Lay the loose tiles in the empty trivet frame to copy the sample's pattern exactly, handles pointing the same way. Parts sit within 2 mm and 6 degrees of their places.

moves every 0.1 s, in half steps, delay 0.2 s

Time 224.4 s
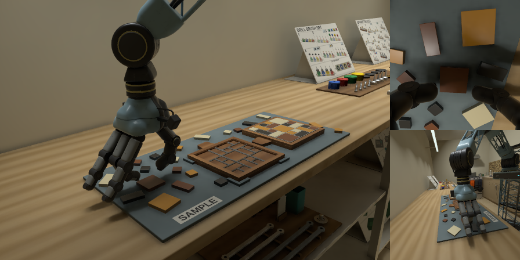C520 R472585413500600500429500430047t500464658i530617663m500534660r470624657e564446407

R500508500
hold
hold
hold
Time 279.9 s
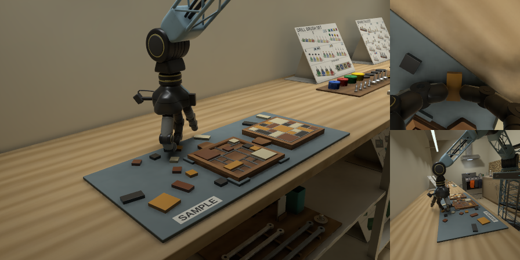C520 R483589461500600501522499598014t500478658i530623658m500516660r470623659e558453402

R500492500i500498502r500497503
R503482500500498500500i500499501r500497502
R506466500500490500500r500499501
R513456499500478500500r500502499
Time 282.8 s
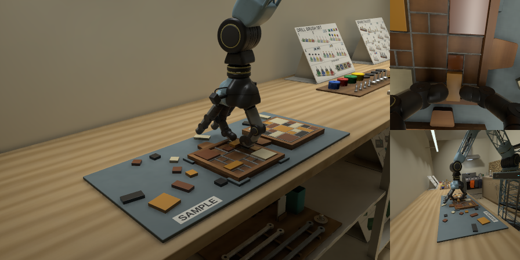C520 R527585457500600500433500574014t500478658i530620661m500516660r470618663e584425413

R500500500
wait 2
Rt500501500m500499500r500501499
R500496500t500501500m500499500r500501500
R500486500t500499500m500501500
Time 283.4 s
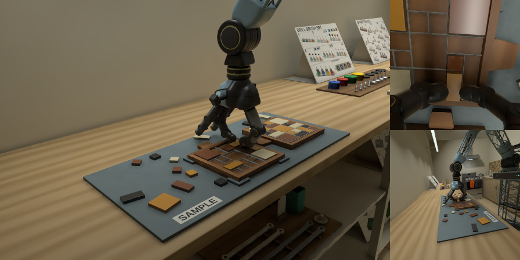C520 R526585457500600500433499574014t500478658i530620661m500516660r470618663e584425413

R499476501
R486470515500490500500t500498500m500502500r500501500
R470468529500478500500t500496500i500502498m500505500r500503498
R452478548499468499500t500493500i500503497m500509500r500504497
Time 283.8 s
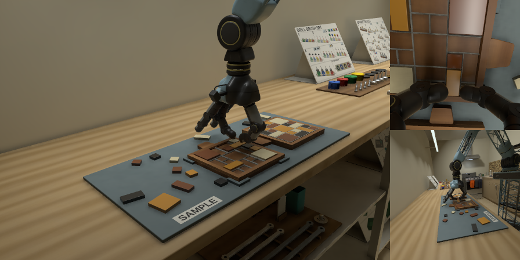C520 R525581458499600501432499573016t500478658i530620661m500517660r470619662e585423412

R441488560499464499500t500490500i500504496m500511500r500504496
R432498566500462500500t500489501m500512500r500504496
R434502567501462501500t500491500m500510500
R441508558501464501500r500503497
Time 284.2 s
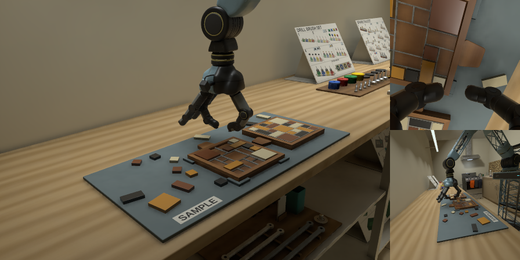C520 R514578469500600500416500554035t500469658i530619662m500528660r470620661e583430420

R453514547501470501500
R469516528501476501500t500499500r500503497
R484516515501484501500r500503497
Rr500503497
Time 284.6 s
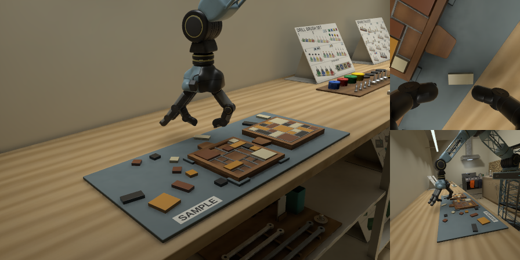C520 R504580479500600500406500534047t500464658i530619662m500534660r470619662e580440427

Rr500503497
R500500500r500503497
R500500500500500500500
Rr500505496
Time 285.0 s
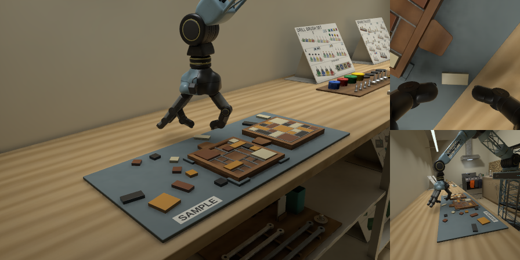C520 R503582479500600500405499531047t500464658i530619662m500534660r470616664e579441428

Rr500506495
R500502500
R500514500r500505496
R500528500499498501500r500505496
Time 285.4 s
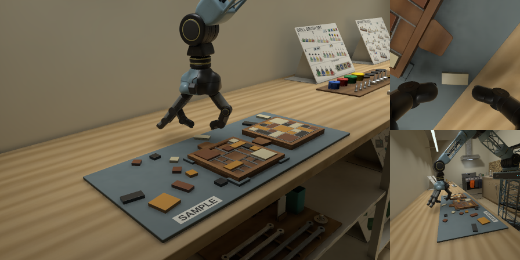C520 R503582479500600500405500531047t500464658i530619662m500534660r470618663e579442428

R500532500r500505496
R500528500r500504497
R500516500
R500508500
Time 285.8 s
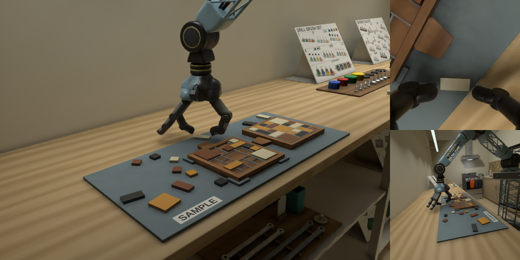C520 R503588480499600500405500530047t500464658i530619662m500534660r470623658e578445430

hold
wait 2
Rt500502500i500505495m500496500
R500502500t500504500m500495500
Rm500495500
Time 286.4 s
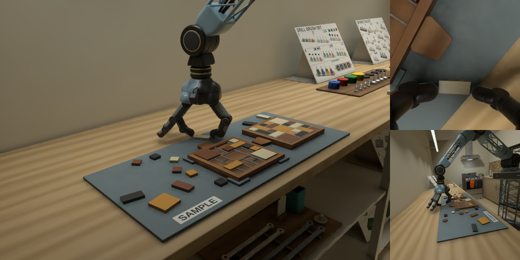C520 R503589480499600500405499530047t500464658i530619662m500534660r470624658e578445430

Rm500495500
Rt500505500m500495500
Rt500501500m500499500
Rt500502499i500504497m500498499r500499501
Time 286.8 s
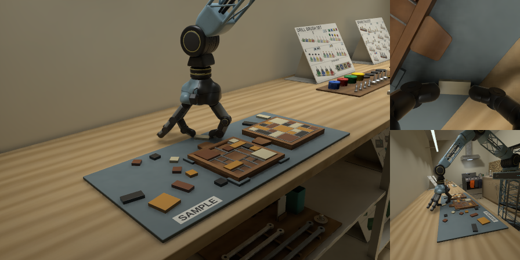C520 R503589480499600500405499530038t500467658i530619662m500529661r470624658e578446430

Ri500502498r500498502
Ri500501499r500497502
Rr500497502
R500494500i500496503
R500482500r500496503
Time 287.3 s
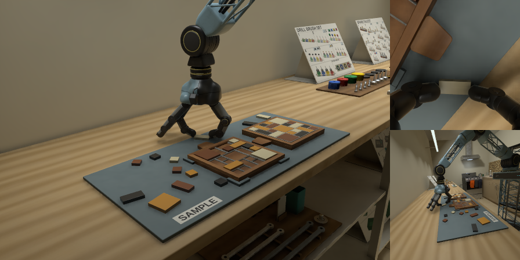C520 R503589480499600500405499530038t500467658i530620661m500529660r470621660e578446430

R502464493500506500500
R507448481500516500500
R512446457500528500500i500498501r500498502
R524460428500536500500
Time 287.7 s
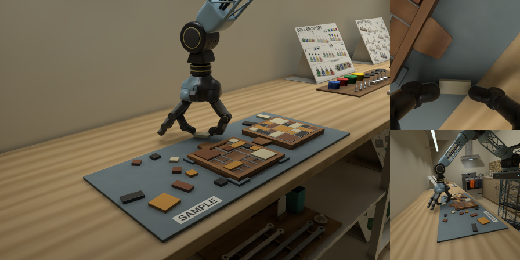C520 R503584479499600500405499532038t500467658i530617663m500529660r470617663e579441428

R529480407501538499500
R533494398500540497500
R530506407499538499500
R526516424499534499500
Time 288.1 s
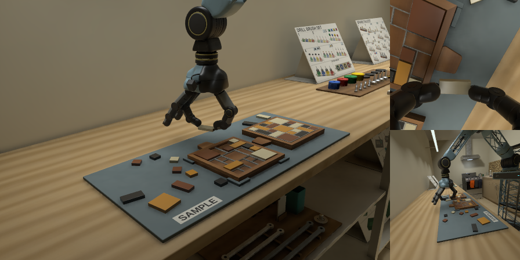C520 R508577463499600501416499555038t500467658i530615664m500529660r470616664e581429414

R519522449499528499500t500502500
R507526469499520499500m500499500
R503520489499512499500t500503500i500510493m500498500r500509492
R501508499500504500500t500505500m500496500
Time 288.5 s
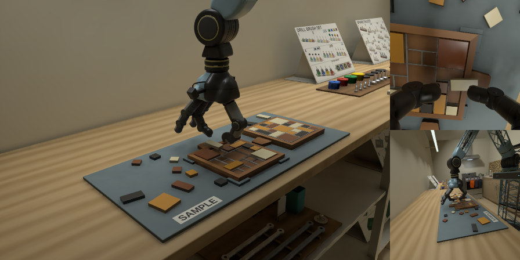C520 R513581449499600500432499573035t500469658i530615664m500527660r470616664e579427407

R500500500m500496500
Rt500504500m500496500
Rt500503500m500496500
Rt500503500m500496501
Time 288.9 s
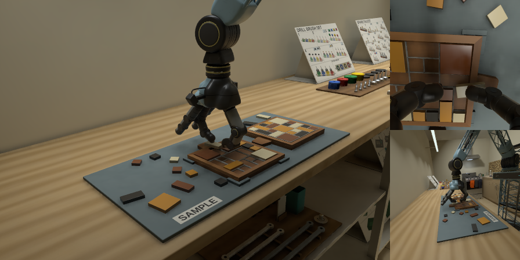C520 R513582449499600501434499575027t500473658i530623658m500524660r470624657e579427407

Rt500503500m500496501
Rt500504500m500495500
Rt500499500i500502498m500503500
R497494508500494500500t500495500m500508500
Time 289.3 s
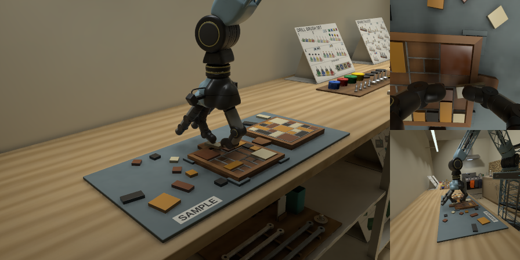C520 R513582449499600501434499575020t500476658i530623659m500519660r470625657e579427407

R495488518500486500500t500491500m500512500
R490482528500482500500t500488501m500513500
R488480532500482500500i500503497
R490484525500484500500
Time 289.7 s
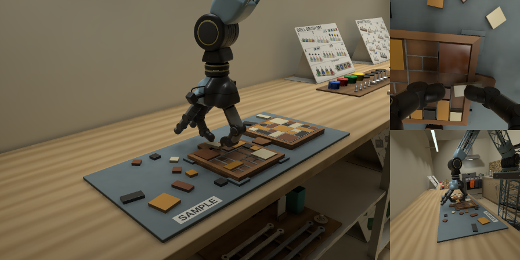C520 R512581451499600501429499571032t500471658i530623659m500527660r470625657e580427409

R495490518500488500500t500497500
R498494510t500499499
hold
hold
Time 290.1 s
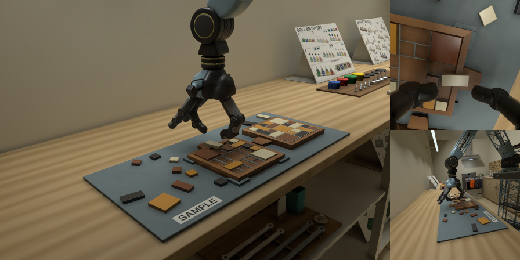C520 R510578456500600500422500563046t500464659i530622659m500534660r470625657e581428411

hold
R501516499
R501530499
R501536499
R500528500
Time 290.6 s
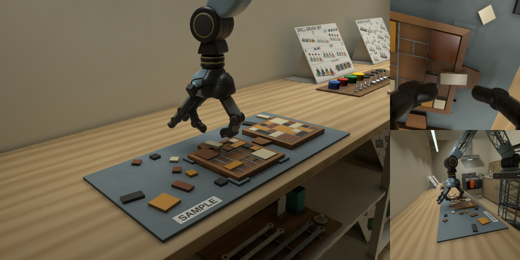C520 R510580456500600500423499563046t500464658i530622659m500534660r470625657e580429412

R501518499
R500508500
hold
hold
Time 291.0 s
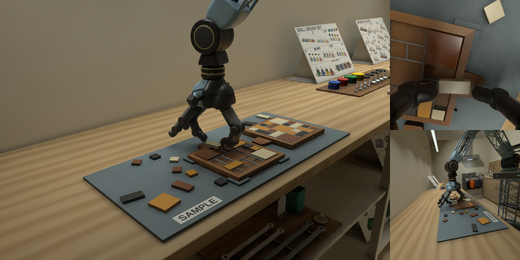C520 R510585456500600500423499563046t500464658i530622659m500534660r470625657e578431413

Ri500502498m500498500
Rt500504500m500495500
hold
Rm500495500
Rt500504500m500495500
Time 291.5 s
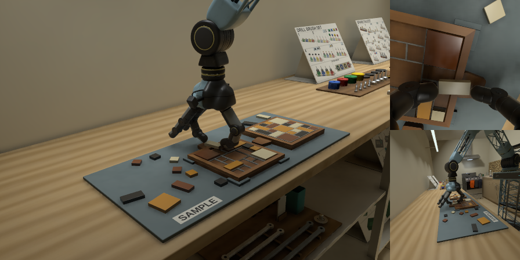C520 R510585456500600500423499563041t500466658i530621660m500530660r470625657e578431413

Rt500501500m500499500
Rt500502499i500502498m500498499r500497503
Ri500500499r500496504
R500498500i500499500r500495505
R500490500r500494505
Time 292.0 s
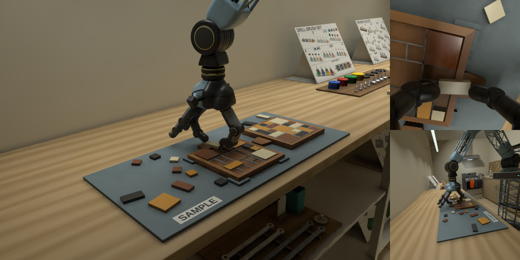C520 R510585456499600500423499563038t500467658i530620661m500529660r470623658e578431413

R501478499i500502498r500497503
R505464490500508500500
R507460478500514500500r500499501
R510484467500518500500r500499500
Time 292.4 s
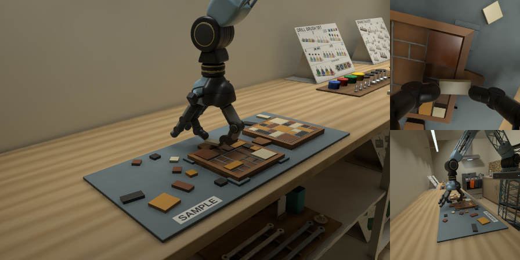C520 R511581455499600500424499565038t500468658i530615665m500529660r470619662e580429411

R511512464499518499500r500501499
R507528475499516499500
R502524490500510500500r500498501
R501512499
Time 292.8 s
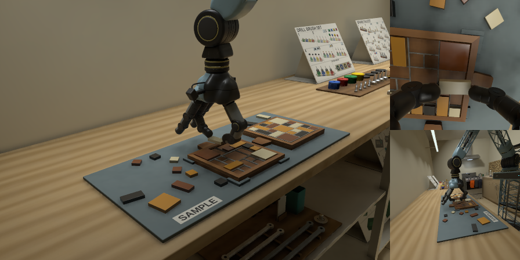C520 R512581449500600500432500574038t500468658i530615665m500529660r470619662e579427407

R501504501500502500500
R500500500
hold
hold
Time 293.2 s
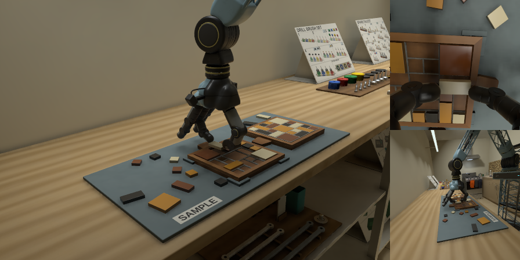C520 R513583449500600500434500575038t500468658i530615665m500529660r470615664e578427407

R501504499
R501510499
R501514499
R500514500
R500510500
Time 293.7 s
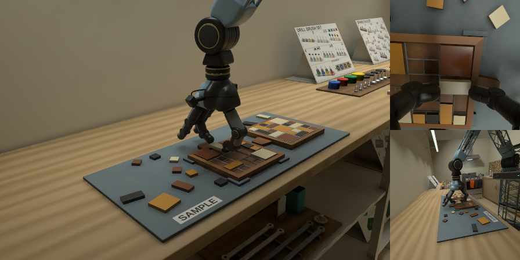C520 R513584448500600500434500575038t500468658i530615665m500529660r470615664e578428407

hold
hold
hold
Rt500501500i500502498m500499500
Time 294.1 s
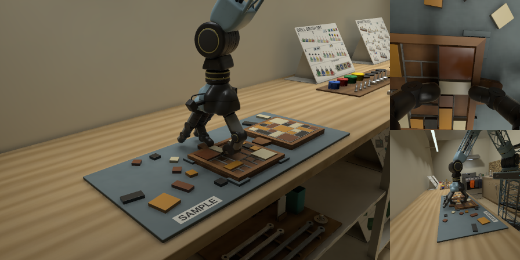C520 R513586449500600500434500575038t500467658i530615665m500529660r470615664e577429407

R501496499t500499500i500501500m500499500
R501486499m500501500
R497476497
R484466485500504500500t500498500i500503497m500503500r500502498
R468464467500506500500t500497500i500506495m500505500r500506496
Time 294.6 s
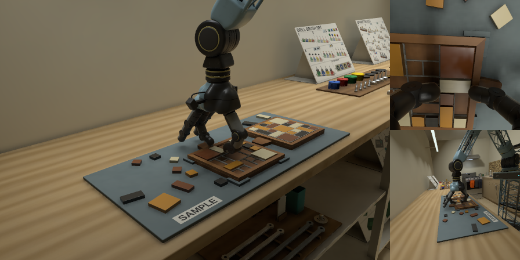C520 R513583448500600500434499575039t500467658i530615665m500530660r470615664e578428407

R446474446500506500500t500497500i500508494m500504500r500507495
R433488431500508500500i500507494r500506495
R425498425500508500500r500503497
R427500423500508500500i500503498
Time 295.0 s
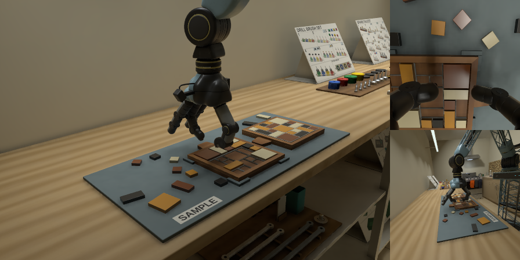C520 R503578438499600500438499578046t500464658i530622659m500534661r470622660e576427399

R428500425500508500500r500502498
R428500425500508500500
R425500425500508500500
R427500424500508500500
